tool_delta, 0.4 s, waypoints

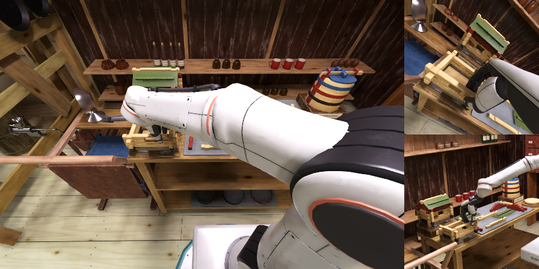R -169 513 463, 1 100 1, -3 -1 100, 27, tips 21 42 177, 34 90 178, 9 91 178, -15 61 83, -32 59 74. Base. Camera 634, 0 74 67, 100 0 0

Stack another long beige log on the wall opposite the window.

R493503473500500500498t500500500i500499500m500499500r500496511l502497509 B500500500
